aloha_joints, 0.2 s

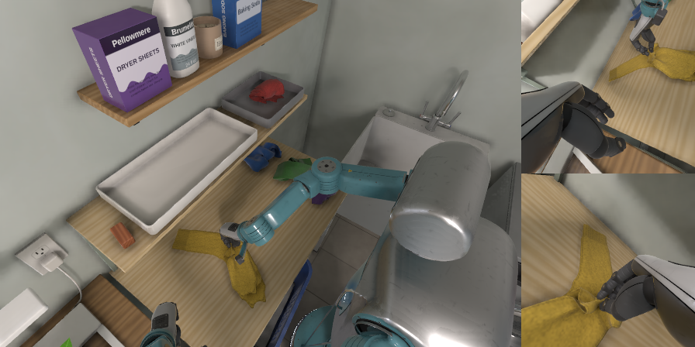R joints 87 -7 -95 74 -137 82 -90, 536 100 890, 0 0 -100, 100 -7 0, 0, tips 11 43 123, 22 52 124, 3 58 125. L joints 117 88 -104 108 102 -58 -16, 458 401 1012, 0 0 -100, -83 55 0, 37, tips 15 -21 124, 21 -73 125, 4 -73 125. Torso joints 282. Base. Camera 205 432 1787, 37 -55 -75, -81 -58 3
[2.038, 1.541, -1.812, 1.892, 1.775, -1.017, -0.276, 0.39, 0.015, -0.021, 0.124, 0.021, -0.073, 0.125, 0.004, -0.073, 0.125, 1.522, -0.117, -1.653, 1.290, -2.392, 1.437, -1.567, 0.00, 0.011, 0.043, 0.123, 0.022, 0.052, 0.124, 0.003, 0.058, 0.125, 0.282, 0.000, 0.000, 0.000]

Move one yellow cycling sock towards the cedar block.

[2.038, 1.541, -1.812, 1.892, 1.775, -1.017, -0.277, 0.39, 0.015, -0.020, 0.124, 0.021, -0.073, 0.125, 0.004, -0.074, 0.125, 1.522, -0.118, -1.653, 1.289, -2.392, 1.438, -1.567, 0.00, 0.017, 0.050, 0.118, 0.021, 0.052, 0.122, 0.004, 0.058, 0.123, 0.282, 0.000, 0.000, 0.000]
